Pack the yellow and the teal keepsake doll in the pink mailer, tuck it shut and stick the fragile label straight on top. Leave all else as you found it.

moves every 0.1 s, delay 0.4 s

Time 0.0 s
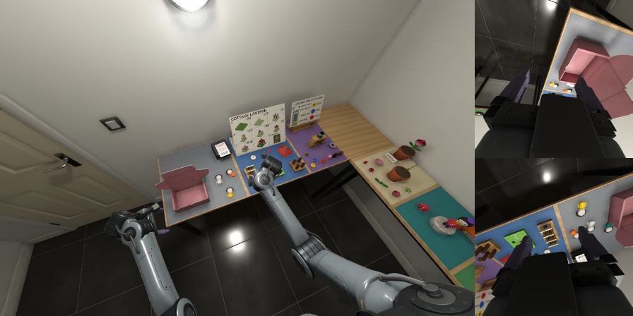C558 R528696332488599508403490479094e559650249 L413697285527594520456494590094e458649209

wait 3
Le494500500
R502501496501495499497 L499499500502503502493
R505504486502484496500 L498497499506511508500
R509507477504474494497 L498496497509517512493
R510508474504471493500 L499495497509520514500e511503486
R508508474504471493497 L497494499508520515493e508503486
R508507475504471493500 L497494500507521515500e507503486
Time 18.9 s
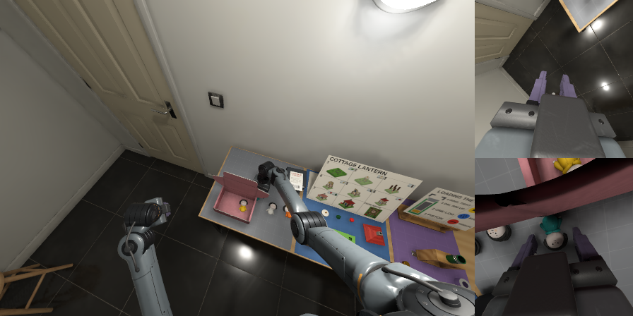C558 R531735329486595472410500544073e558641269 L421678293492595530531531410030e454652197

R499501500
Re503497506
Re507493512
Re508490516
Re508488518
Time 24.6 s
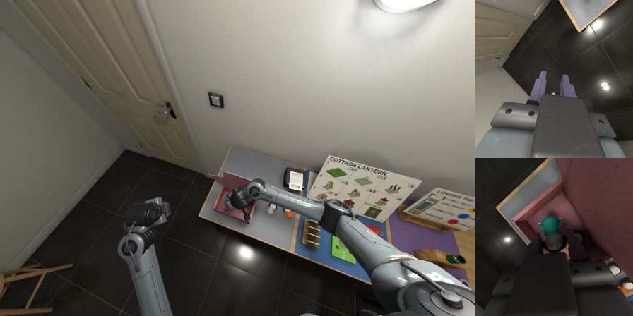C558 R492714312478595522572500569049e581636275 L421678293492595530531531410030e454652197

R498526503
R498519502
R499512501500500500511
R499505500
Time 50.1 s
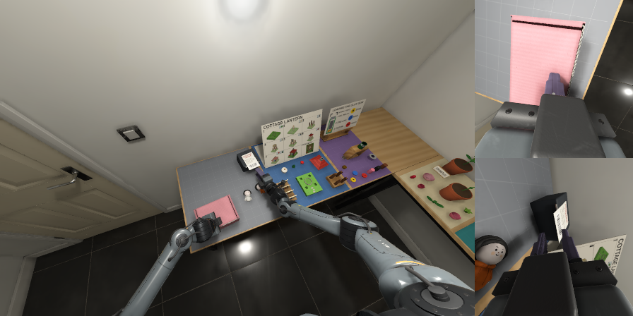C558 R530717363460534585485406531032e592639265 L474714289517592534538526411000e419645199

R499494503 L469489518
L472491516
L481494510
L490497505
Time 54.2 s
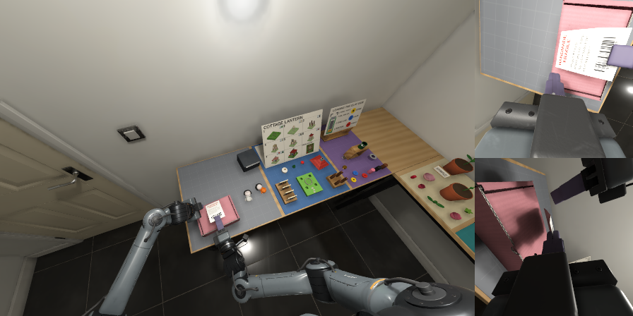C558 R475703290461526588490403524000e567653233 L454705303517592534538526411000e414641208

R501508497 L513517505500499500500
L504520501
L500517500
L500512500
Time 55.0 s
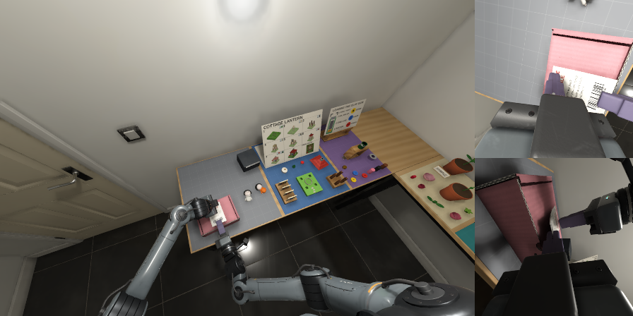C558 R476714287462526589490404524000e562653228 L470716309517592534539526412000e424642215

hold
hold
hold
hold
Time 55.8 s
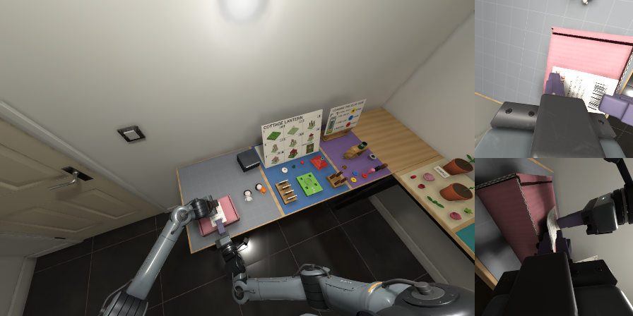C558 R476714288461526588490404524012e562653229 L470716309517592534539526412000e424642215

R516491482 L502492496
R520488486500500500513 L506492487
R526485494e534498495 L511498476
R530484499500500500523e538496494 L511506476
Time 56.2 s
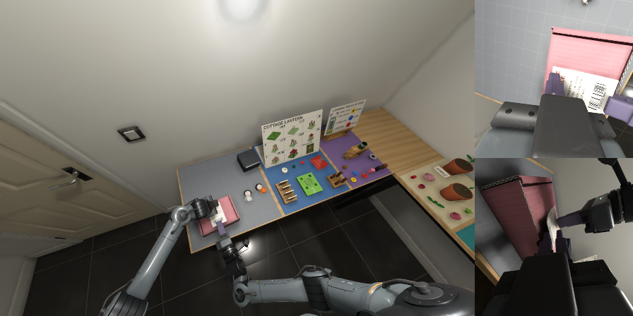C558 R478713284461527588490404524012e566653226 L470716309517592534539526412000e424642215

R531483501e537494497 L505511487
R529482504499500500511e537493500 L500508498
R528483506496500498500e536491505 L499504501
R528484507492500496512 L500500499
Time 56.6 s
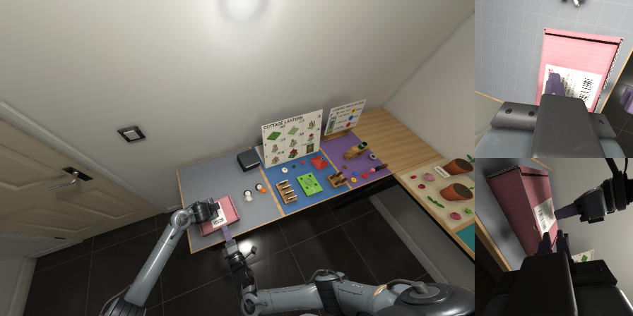C558 R486708279462527588490404525022e575653225 L472714304517592534539526412000e423644210

R526484509488500495500 L501493497
R525484509486500494511 L505491489
R524485508486500493500 L510497478
R519488506489500495500 L510506477
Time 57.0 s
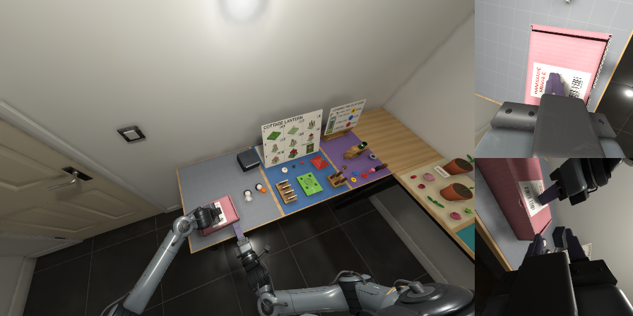C558 R501699280462532587487405530053e596648226 L474717300517592534539526412000e422644208

L505511488
R501499502 L500509498
hold
R500500500
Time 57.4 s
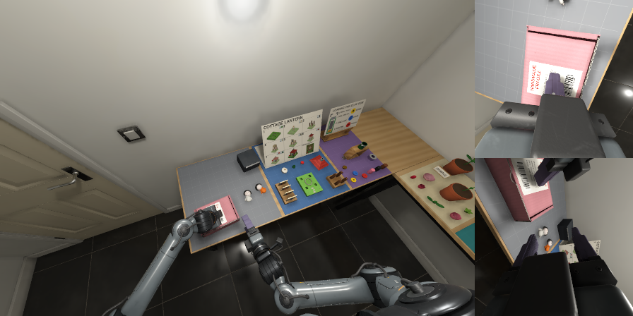C558 R511693284466551579480414547070e607644230 L476714295517592534539526412000e422645204

hold
hold
hold
L497487499500500500510
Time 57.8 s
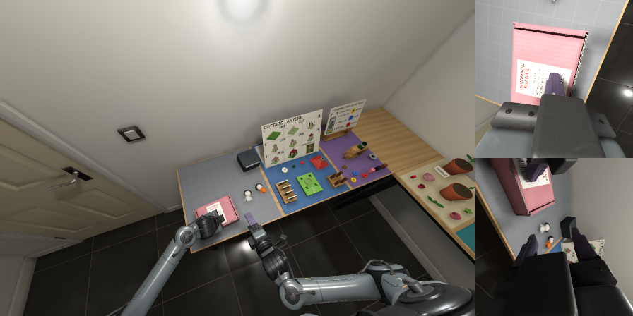C558 R513692284466555577478416550070e609642231 L477717292517592534539526412000e421645202

L493471497501500499526
L487467494502500498500
L481472490502500496540
L478474488502500495540
L477474489502500495540
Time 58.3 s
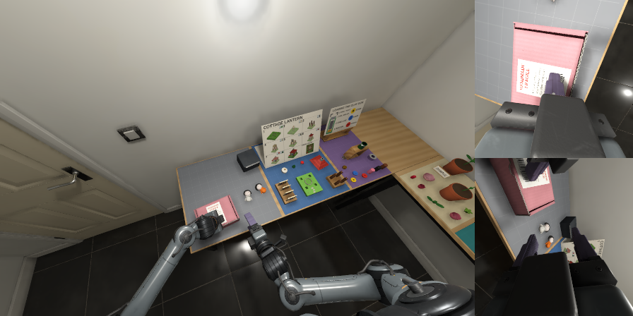C558 R513691284466555577479416550070e609642231 L477713291518592535539526412000e420645200

L480476490502500495540
L483479491501500496534
L488486493501501497500
L494493497
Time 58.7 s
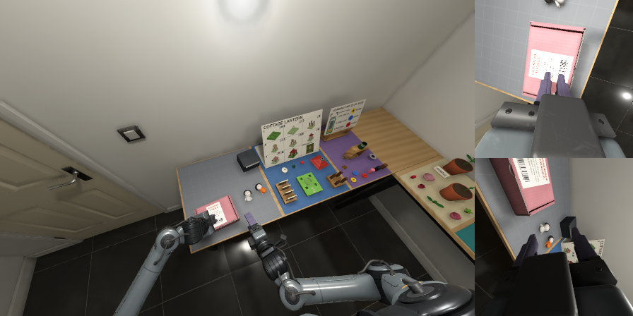C558 R513691284466555577479416550070e609642231 L468700287523590538541526413029e413643193

L498498499500500499500
hold
hold
L500500500
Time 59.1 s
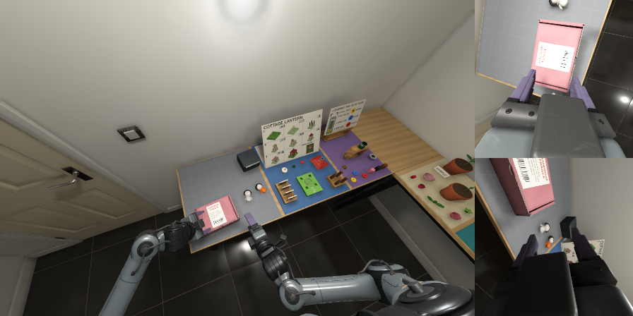C558 R513691284466554577479416550070e609642231 L462692284528588540542526413070e409641189

hold
hold
hold
hold
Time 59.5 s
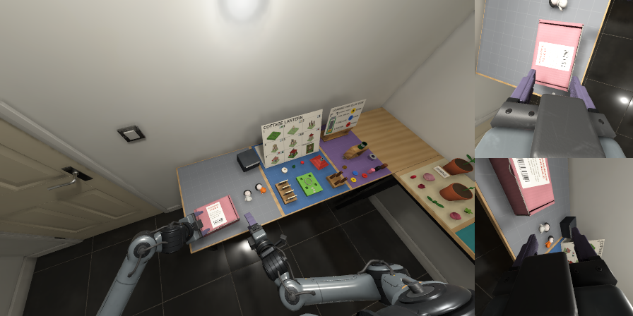C558 R513691284466554577479416550070e609642231 L461692283529587540542526413070e408641189

hold
hold
hold
hold
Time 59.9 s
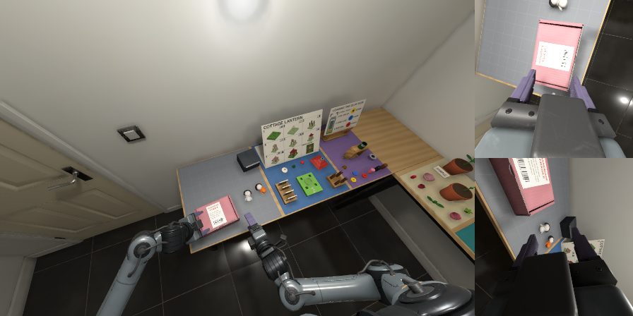C558 R513691284466555577479416550070e609642231 L461692283529587540542526413070e408641189

hold
hold
hold
hold
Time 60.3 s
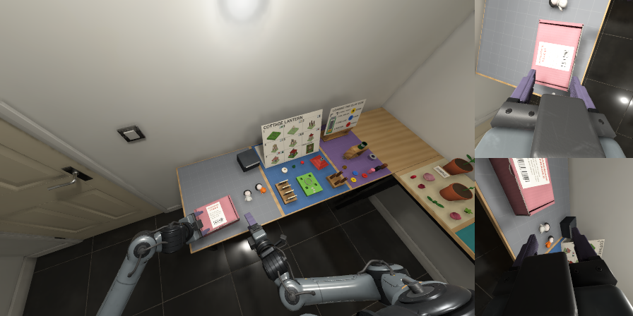C558 R513691284466555577479416550070e609642231 L461692283529587540542526413070e408641189

done
